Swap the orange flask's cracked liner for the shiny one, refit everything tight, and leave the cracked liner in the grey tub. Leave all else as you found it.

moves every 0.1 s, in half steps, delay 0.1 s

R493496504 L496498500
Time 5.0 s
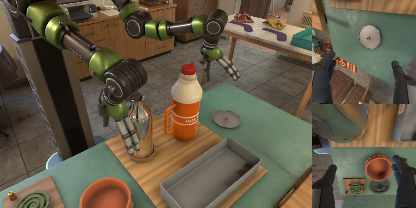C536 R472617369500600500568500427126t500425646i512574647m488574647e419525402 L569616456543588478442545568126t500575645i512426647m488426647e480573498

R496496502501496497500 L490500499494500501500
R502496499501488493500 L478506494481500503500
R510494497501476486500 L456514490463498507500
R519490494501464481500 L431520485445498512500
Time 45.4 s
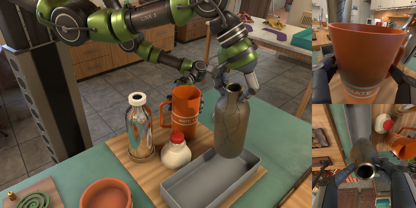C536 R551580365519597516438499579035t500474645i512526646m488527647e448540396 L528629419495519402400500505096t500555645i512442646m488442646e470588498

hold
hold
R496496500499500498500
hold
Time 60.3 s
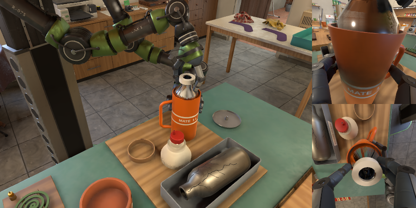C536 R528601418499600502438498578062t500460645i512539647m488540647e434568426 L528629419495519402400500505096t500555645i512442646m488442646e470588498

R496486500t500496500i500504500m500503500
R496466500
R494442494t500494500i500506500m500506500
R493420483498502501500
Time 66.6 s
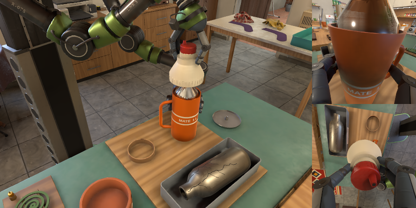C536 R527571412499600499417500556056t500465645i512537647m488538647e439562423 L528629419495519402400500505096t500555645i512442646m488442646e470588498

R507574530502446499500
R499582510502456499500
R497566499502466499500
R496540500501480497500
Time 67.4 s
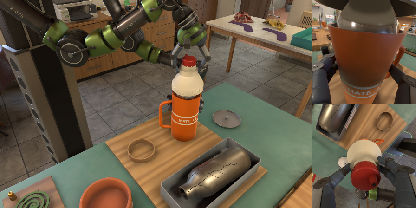C536 R528587418500600500402500522056t500465645i512537647m488538647e433569422 L528629419495519402400500505096t500555645i512442646m488442646e470588498

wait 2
R496508497
R495518498
R495524498
R496522500500498500500
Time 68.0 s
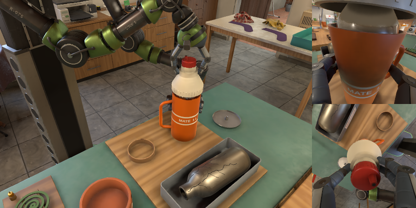C536 R528588418500600500403500522056t500465645i512537647m488538647e433569422 L528629419495519402400500505096t500555645i512442646m488442646e470588498

R497518499
R497514499
R497508499
hold
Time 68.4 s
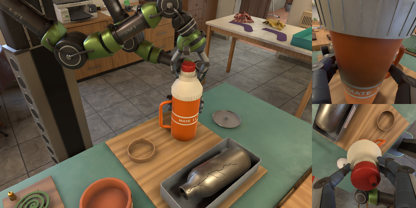C536 R528592418500600500402500521056t500465645i512537647m488538647e431571422 L528629419495519402400500505096t500555645i512442646m488442646e470588498

R496500500
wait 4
R496500500499510498500 L496498500500492500500
R497500499499520498500 L495498498500484500500
R496500500499538498500 L493498499500470500500
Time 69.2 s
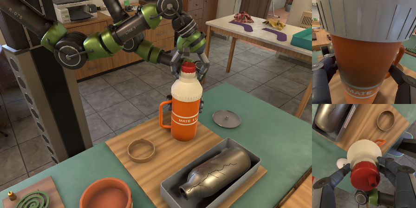C536 R528592418500600500403500523056t500464645i512537646m488537646e431571422 L528629419496519402400500504096t500555645i512442646m488442646e470589499

R496500497499556498500 L492500498500454500500
R495500498499578498500 L489500497500436500500
R495500498500596500500 L488498495500422500500
R495502498500612500500 L488498495500410500500
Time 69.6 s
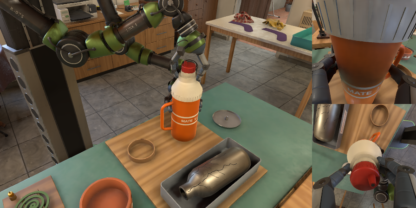C536 R528592418500600500413500550056t500464645i512536646m488537646e433569424 L527629419519520404402501481096t500555645i512442646m488442646e455594503

R497502499499620498500 L489498492497402499500
R497502499497620499500 L490498494497402499500
R496502500497616499500t500521495i500484497m500483497 L490498494499406498500
R496502500497600499500t500508499i500494500m500493500 L491498496500418500500
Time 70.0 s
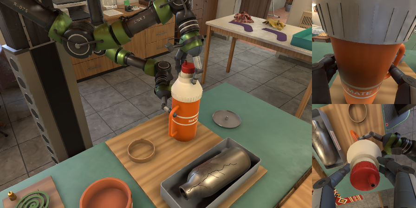C536 R528593417500600501463500593056t500464645i512536646m488537646e439562428 L527629418565519427425500434096t500555645i512442646m488442646e430597512

R495500498498580501500t500499500i500501500m500501500 L492498498500434500500
R495500498498552501500t500498500i500502500m500502500 L495498498499458498500
R497500499t500497500i500503500m500503500 L496498500
R497500499500502500500t500496500i500503500m500503500 L496498502500496500500
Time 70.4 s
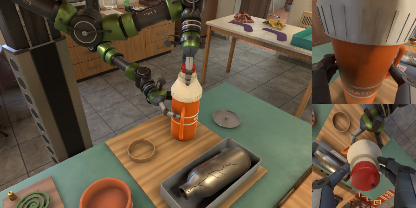C536 R527593417500600500513500599060t500462645i512539646m488539646e445554429 L527629418589519459458500409096t500555645i512442646m488442646e426597517

R496498502500486500500t500492500i500507500m500507500 L497498504500510500500
R496498502500460500500i500508500m500506500 L498498505500530500500
R496498502500434500500i500505500m500504500 L501498506500552500500
R498498501500408500500t500498501i500501500m500501500 L503498505500574500500
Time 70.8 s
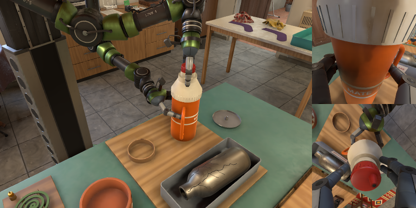C536 R528593418500600500508500600073t500455645i512545646m488545647e444555429 L527629418588519456455500411096t500555645i512442646m488442646e425597517

R497498499500394500500 L506498506500586500500
R498498496501382497500 L506500506500596500500
R498498496501372497500t500501500i500499500m500499500 L508500507500604500500
R499498498501380497500t500504500i500495500m500495500 L508498507500598500500
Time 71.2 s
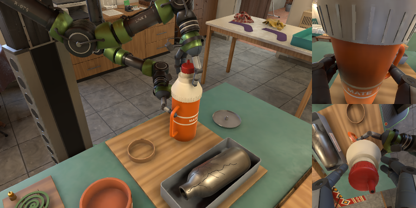C536 R528593418500600500443500582076t500453646i512547646m488546646e435567427 L527629418552519417415500447096t500555645i512442646m488442646e440597508

R499498498499402498500 L507498508500580500500
R498498501499436498500t500505500i500495500m500495500 L503498505500554500500
R496498500t500505500i500495500m500495500
Rt500505500i500495500m500495500
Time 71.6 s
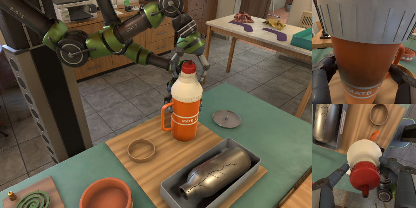C536 R528593418500600500410500544068t500457646i512542646m488542646e432570424 L528629419514518403401500486096t500555645i512442646m488442646e458593502

Rt500503500i500498500m500498500
R495496498500508500500t500510498i500492499m500492499 L495498498502494499500
R496498497500524500500t500517496i500487498m500487498 L495498498500482500500
R497498499500550500500m500487498 L492498498500460500500
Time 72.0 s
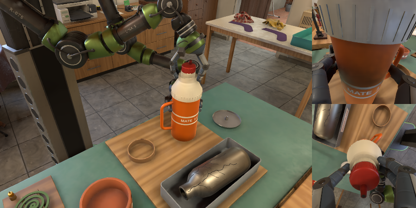C536 R528593418500600500409500541058t500462645i512537646m488538646e432570424 L527629419512519402401500488096t500555645i512442646m488442646e458593502

R496498500500578500500t500513498 L491498496500436500500
R496498500500602500500t500510499i500491499m500490499 L488498495500416500500
R494498501500616500500t500507500i500493500m500492500 L487498493500406500500
R496498500499620498500t500506500i500496500m500495500 L488498495500402500500
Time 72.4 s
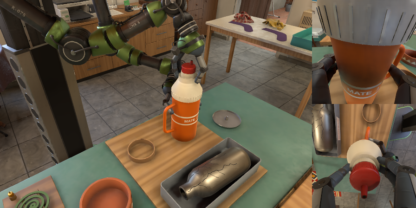C536 R528593418500600500437500577057t500462645i512537646m488537646e436566427 L527629418546519413411500454096t500555645i512442646m488442646e436597509

R497498499497616499500t500505500i500497500m500496500 L490498494500406500500
R497500499498604501500t500504500i500499500m500498500 L491498496499414498500
R497498499498582501500t500501500i500499500m500499500 L494498497499432498500
R497498499500558500500t500499500i500501500m500501500 L494498501499452498500
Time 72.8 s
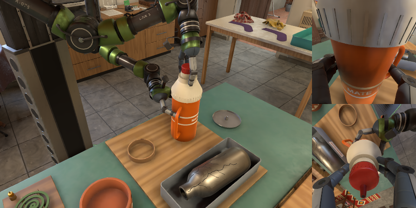C536 R528593418500600500491500600059t500461646i512537647m488537647e442558429 L527629418580520444442500418096t500555645i512442646m488442646e426597516

R496498497500532500500t500498500i500502500m500502500
Rt500496500i500503500m500503500 L495498503500488500500
R495498498t500494500i500506500m500506500
Rt500494500i500507500m500507500
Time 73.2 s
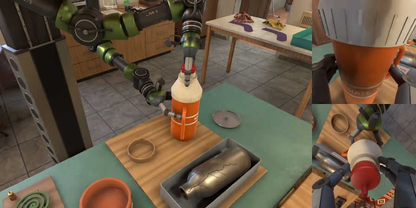C536 R528593417500600500517500599065t500458646i512541647m488541647e445553429 L527629418590519462461500408096t500555645i512442646m488442646e426597518

Ri500507500
Ri500503500m500502500
hold
Rt500499500i500499500
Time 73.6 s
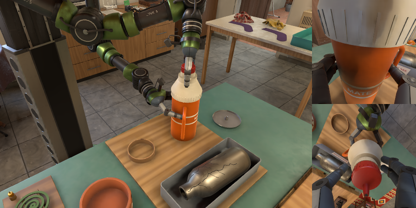C536 R528593418500600500517500599076t500453646i512547647m488546647e445553429 L527629418591519462461500408096t500555645i512442646m488442646e426597518

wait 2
R496498502500484500500 L498498501500514500500
R497496506500466500500 L498498501500530500500
R497498506500440500500 L500498504499554498500
R497496504502420499500 L501498506499572498500
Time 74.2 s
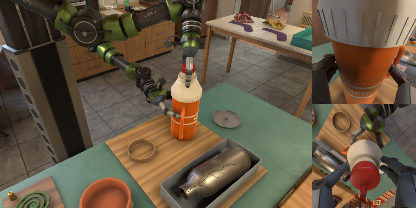C536 R528593418500600500500500600076t500453646i512547647m488546647e443556429 L527629418584519449448500414096t500555645i512442646m488442646e425597517

R497498499500406500500 L502498508500586500500
R497498499500398500500 L504498507500594500500
R497500499499392498500 L507500508500598500500
R497500499501390497500 L509500509500600500500
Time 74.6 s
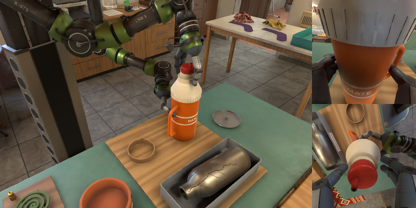C536 R528593419499600500452500588076t500453646i512546647m488546647e438563428 L526629418553519417416500446096t500555645i512442646m488442646e433597511

R497498499501394497500t500504500i500495500m500495500 L507500508503596501500
R499498498500414500500i500490500m500490500 L506498506503580501500
R499498498499438498500t500505500i500495500m500496500 L502498504503558501500
R497498499500466500500t500505500i500495500m500495500 L501498502500532500500
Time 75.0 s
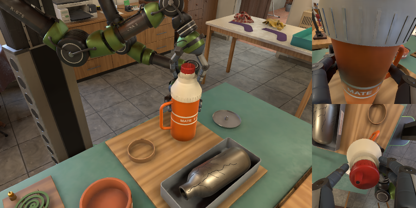C536 R528593419500600500410500543066t500457646i512540647m488540647e432570424 L527629419502519402400500498096t500555645i512442646m488442646e465591500

Rt500505500i500497500 L497498499
Rt500501500i500499500m500499500
R495496498500504500500t500506499i500494499m500494499 L495498498502498499500
R495498498500518500500t500513497i500489498m500489498 L495498498502488499500
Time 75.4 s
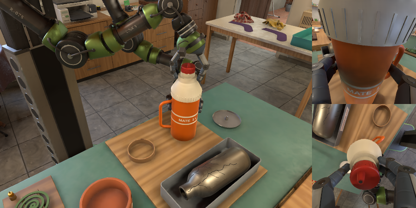C536 R528593419500600500407500537062t500460646i512539647m488539647e431571424 L527629419496518402400500504096t500555645i512441646m488442646e469589499

R496498500500540500500t500515497i500487498m500487498 L492498498502470499500
R496498500500570500500t500512498i500490498m500489498 L489500497500446500500
R496498500500594500500i500489499 L488500495500422500500
R496498500499614498500t500509499i500491499m500491499 L487498493500406500500
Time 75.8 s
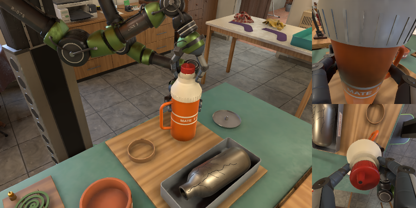C536 R528593418499600500420499560058t500462645i512537646m488537647e433569425 L527629419515519403401501485096t500555645i512442646m488442646e460593502

R496498500499624498500t500508499i500493499m500493499 L489498492500398500500
R496498500499624498500t500508500i500495500m500495500 L489498492497398499500
R497498499498616501500t500506500i500497500m500497500 L492498493497406499500
R497498499498592501500t500502500i500499500m500499500 L494498497499424498500
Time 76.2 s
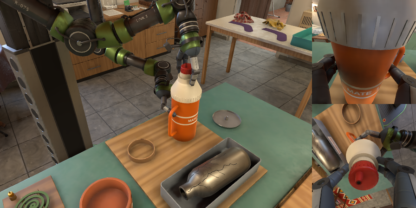C536 R527594418501600501478500598059t500460645i512536647m488536647e439562428 L527629418565519427425500434096t500555645i512441646m488442646e432597511

R496498500498566501500t500500499i500501500m500501500 L495498498500446500500
R496498500500536500500t500498500i500502500m500502500 L497498499500468500500
Rt500497500i500504500m500503500
R496498500500498500500t500496500i500506500m500505500 L496498502499500498500
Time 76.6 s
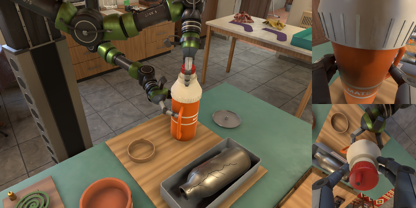C536 R528594418500600500515500599062t500459645i512538647m488538647e445554429 L527629418584520450449500414096t500555645i512442646m488442646e425597517

R496498500500482500500t500495500i500508500m500507500 L496498502499514498500
R496500502500454500500 L499498503500538500500
R498498501500426500500 L502498504500560500500
R497500499500402500500 L504498507500580500500
